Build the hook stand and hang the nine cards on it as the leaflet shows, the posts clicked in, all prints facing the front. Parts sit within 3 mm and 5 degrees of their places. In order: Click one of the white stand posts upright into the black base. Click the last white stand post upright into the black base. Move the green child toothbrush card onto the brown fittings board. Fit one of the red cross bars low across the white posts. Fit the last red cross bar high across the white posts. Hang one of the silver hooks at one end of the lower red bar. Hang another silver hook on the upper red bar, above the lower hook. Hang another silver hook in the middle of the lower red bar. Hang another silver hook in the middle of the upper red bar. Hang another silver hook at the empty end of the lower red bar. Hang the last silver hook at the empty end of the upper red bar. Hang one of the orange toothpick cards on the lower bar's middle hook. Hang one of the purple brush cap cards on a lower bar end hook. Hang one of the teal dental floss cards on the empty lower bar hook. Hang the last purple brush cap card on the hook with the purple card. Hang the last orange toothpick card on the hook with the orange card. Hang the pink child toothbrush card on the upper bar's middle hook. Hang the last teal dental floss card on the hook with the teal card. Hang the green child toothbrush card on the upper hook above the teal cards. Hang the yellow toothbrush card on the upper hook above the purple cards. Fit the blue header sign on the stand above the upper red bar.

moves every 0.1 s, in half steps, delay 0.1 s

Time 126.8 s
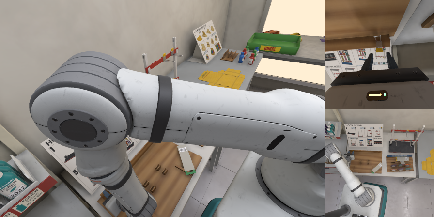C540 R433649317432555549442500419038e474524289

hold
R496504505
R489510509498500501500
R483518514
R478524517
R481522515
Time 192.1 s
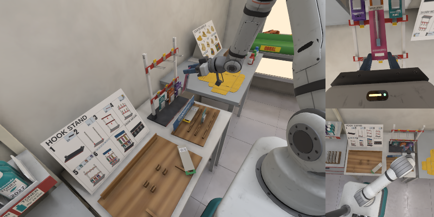C540 R518585439424537554443501418045e565483361

R451466539491500489500
R464482528493502493500
R476494518497502495500
R488498508
hold
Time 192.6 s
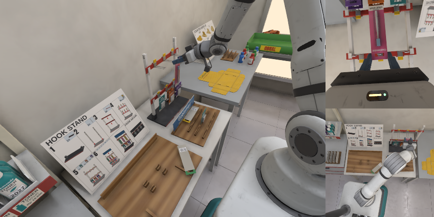C540 R508579446427545552442500419045e560481358

hold
hold
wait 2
R497502502498500501500
R493502507497498499500
R489502509
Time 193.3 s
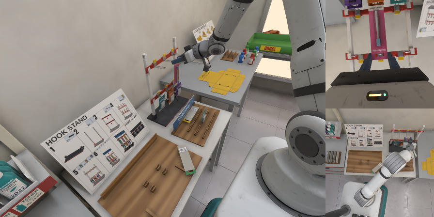C540 R507580446427546551442499419045e559481359

R489500509
R488500508
R487502509
R487504509
R487506509
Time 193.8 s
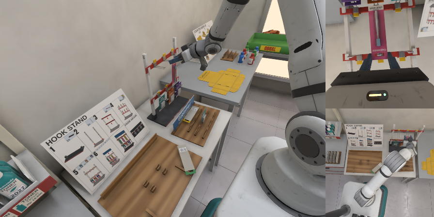C540 R504580449427546551443500418045e558482360

R484504513
R481502515
R480502513
R485502510
R492500505
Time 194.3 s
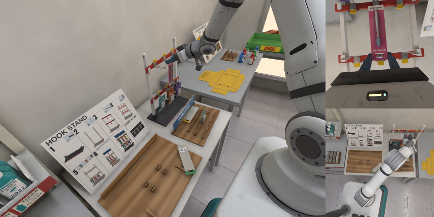C540 R499581453427546551443499418045e555485363

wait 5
R502500499
hold
hold
hold
R498500501
R497500502
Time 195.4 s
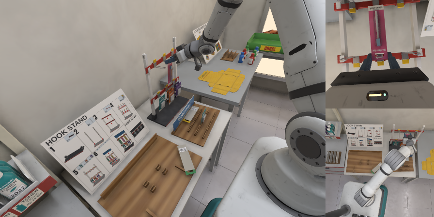C540 R499581453427546551443500418045e555485363

R495502503
R495502503
hold
R498500501498500501512
R500498500
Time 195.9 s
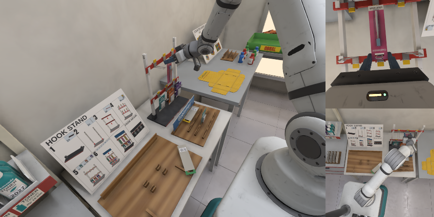C540 R498582453427546550443499418045e554486363

hold
hold
hold
hold
R500500500
hold
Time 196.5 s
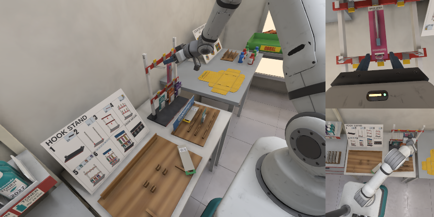C540 R498582453427546550443499418057e554486363

hold
R508496495
R518492488500500500513
R536486474
R553488463499500498500
R565506453496498493500
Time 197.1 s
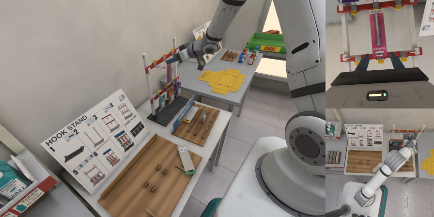C540 R503580450427546550443499418065e556484361

R572526449493498490500
R572546446493498490500
R569560445493498490500
R568568446493498490500
R564570449493498490500
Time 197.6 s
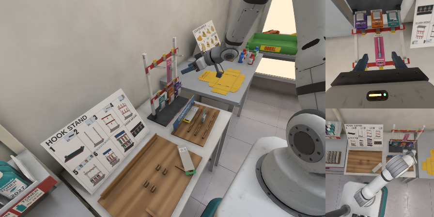C540 R522590436431555547444499417070e565480358

R562572448493498490500
R560572449493498490500
R558574450493498490500
R557576451493498490500
R554578455492498488500
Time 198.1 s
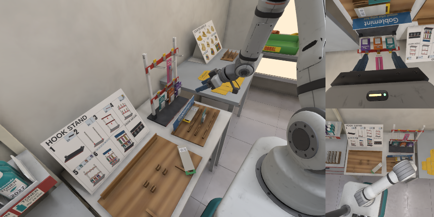C540 R540612421436564542445500416070e576487366

R549580458492498488500
R543584463493498490500
R534586468493498490500
R522580479493498490500
R508570487495498492500
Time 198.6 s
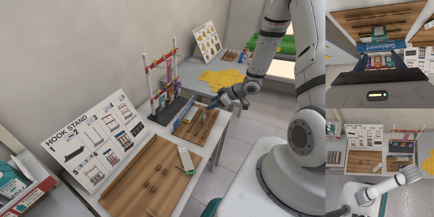C540 R551633412441572537447500415070e583498374

R499552496497500492500
R496532501
R497512502499500498500
hold
R500500500
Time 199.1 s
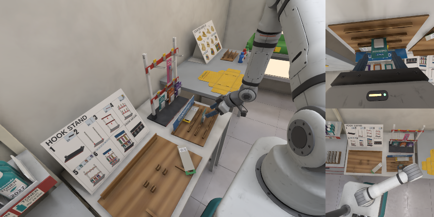C540 R551643412444575535447500415070e582507379

hold
R498500501
R496504505
R491510508
R480516513
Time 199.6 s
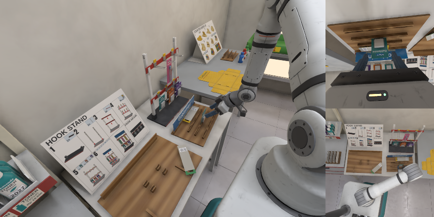C540 R550643412444575535447500415070e582507380

R475520516
R478520514
R485514510
hold
hold
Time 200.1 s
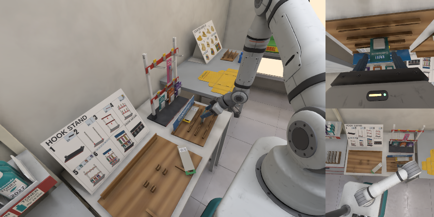C540 R545648416444575535447500415070e577512383

R500500500500500500497
R500500500500500500496
hold
R500500500500500500497
hold
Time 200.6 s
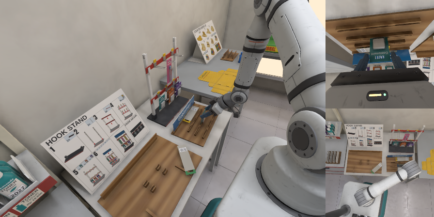C540 R545648416444575535447500415063e577512383

R500500500500500500497
hold
R502500499500500500497
hold
hold
R500500500
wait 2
R500488500
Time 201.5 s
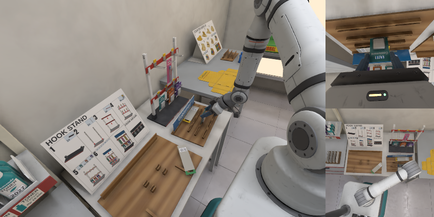C540 R545648416444575535447500415059e577512383

R502474499
R499450498
R493432500
R471420502500502500500
R444420505501504502500
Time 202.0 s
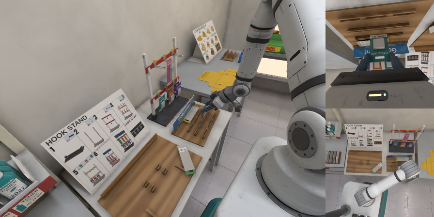C540 R543636416444575535447500415059e576503378

R417436511501504502500
R402458514
R398476519501502502500
R399488520501504502500
R407502525501504502500
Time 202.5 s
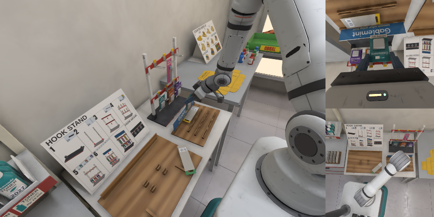C540 R520623419444574537444500417059e559492369

R413514528
R427524531501502502500
R440530529
R459526522501502502500
R477518515
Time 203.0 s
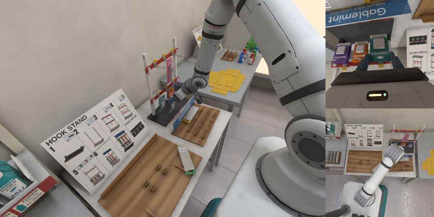C540 R498629427445574539442500418059e542500372

R490508507
R498502501
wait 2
R498500504
R494500509501500502500
R488500510
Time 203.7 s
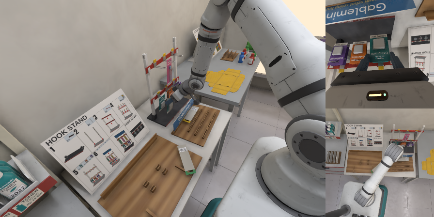C540 R497630428445573539442500419059e541502373

R488500510
R487500509
R487502509
R485504510
R484506513
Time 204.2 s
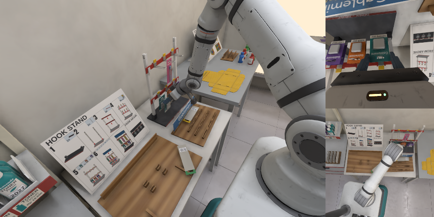C540 R493631431444573540442500419059e540503373

R484506513
R486504511
R490500507
hold
hold
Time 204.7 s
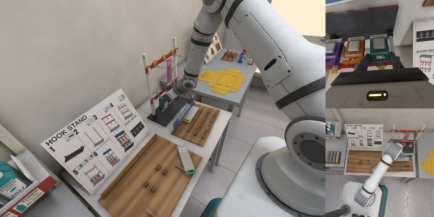C540 R490632434444573540442500419059e537506374

hold
R498500501
R497502502
R495502503
R495502503
hold
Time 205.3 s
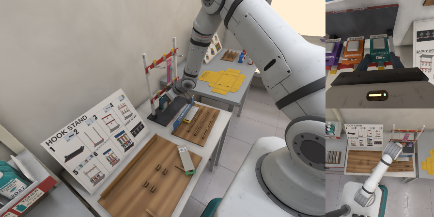C540 R489632434444573540442500419059e537506374

R498500501500500500511
hold
hold
hold
hold
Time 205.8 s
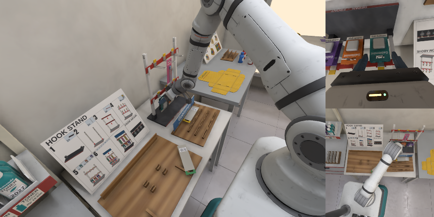C540 R488632434444573540442500419070e537507374

hold
R506492494
R512484490
R522476483
R529472479
R526478481
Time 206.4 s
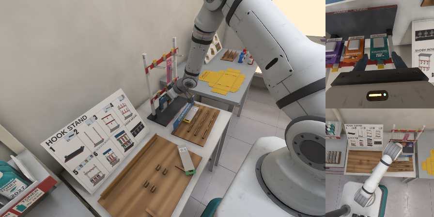C540 R491630432444573540442500419070e538503373

R520488487
R510496493
hold
hold
hold
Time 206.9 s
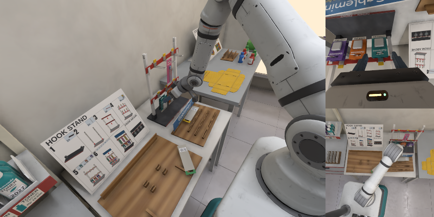C540 R495626429444573540442500419070e541499371

hold
B493500500
B483500500
B479500500
B484500500
hold
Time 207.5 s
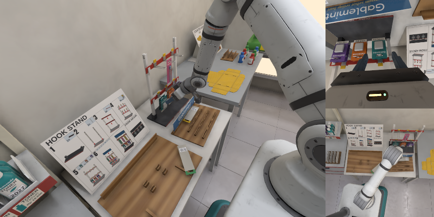C540 R500626425444573540442500419070e545499367

hold
hold
hold
hold
hold
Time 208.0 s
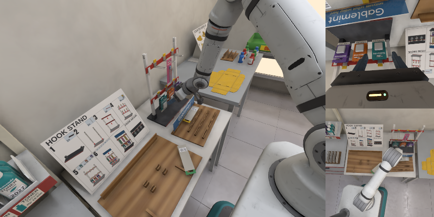C540 R501626424444573540442500419070e547499366

R502502492498498497497
R504506481497498492496
R506512465495496484500
R509518451490494478497
R515522438489490472500
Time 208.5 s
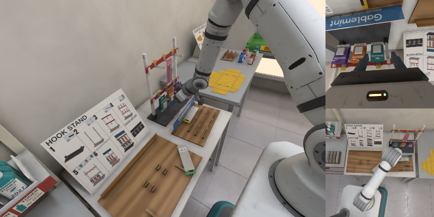C540 R502628419449578536444502417063e545497363

R516524430489488469500
R517524427490488466500
R515524428492486465500
R514524429492486465500
R515522431493484464497
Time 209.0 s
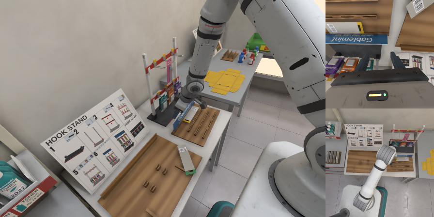C540 R505634402470592525454509412063e539494358

R516522433494484466500
R517522434495482467500
R517522439498482468500
R517520441500480467500
R513520444501480468500
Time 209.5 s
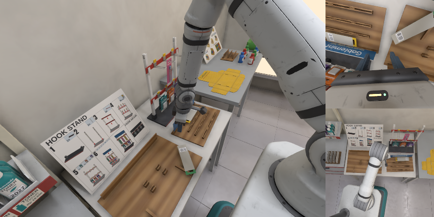C540 R510640384497598518473517405060e528494352

R515518445501480468500
R514516448503478467500
R513516451504476469500
R513514454505476471500
R512514456505476471500
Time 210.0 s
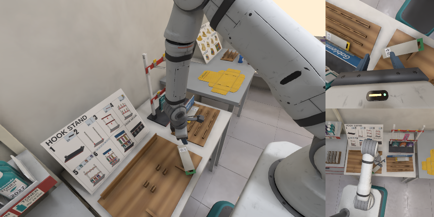C540 R513645370522595523498524403060e514499344

R510514457506476472500
R509514458506476472500
R509510463509476473500
R508510464510474475500
R508512464508472476500
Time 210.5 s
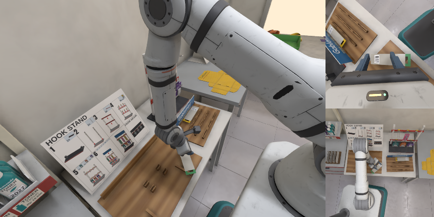C540 R516649359539585535527526407060e500507334

R507510467508472476500
R506510470511472476500
R506510470511472476500
R505510471512472478500
R503510472510472479500
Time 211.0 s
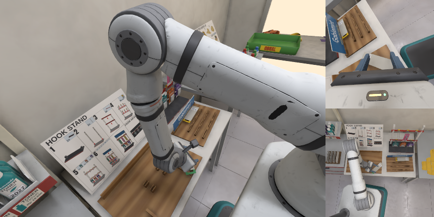C540 R518652350545571554556525421060e487518320

R504508473511470481500
R503508475513470480500
R501510476514470481500
R499510477512470482500
R499508477512468482500
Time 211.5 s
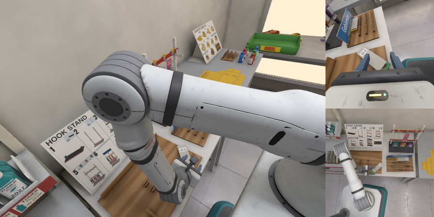C540 R519654343540555574579520442060e478531303

R499508477513468484500
R499510477513468484500
R499510479513468484500
R499510479515468486500
R497510481513468487500
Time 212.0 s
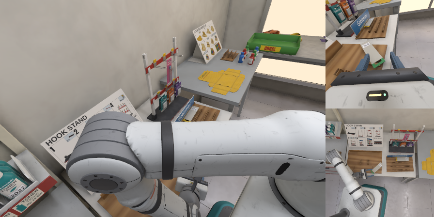C540 R518657337522540589595512471060e475546283

R497510481514468489500
R495512482514468489500
R495512484515470490500
R496512486513472491500
R496512491510476493500
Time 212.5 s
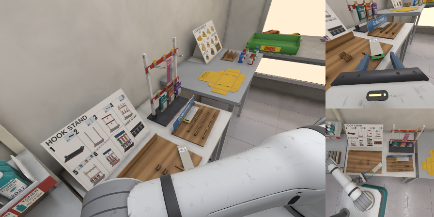C540 R517660331498525597600503501060e477563266

R497512495509482496500
R498510501508488497500
R497508502504492499500
R497504502503496501500
hold
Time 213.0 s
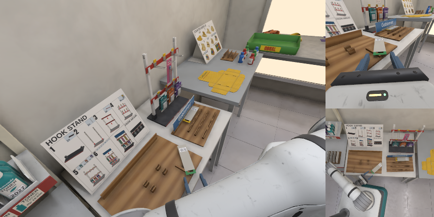C540 R516663330483518597599499517060e479574260

hold
hold
R500502507
R501504516499500503500
R500506529
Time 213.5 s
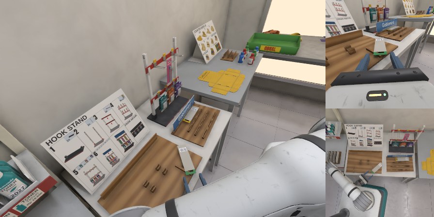C540 R516663332483517597599499517060e479575263

R497506535499498503500
R496506531
R497504521
hold
R499500503
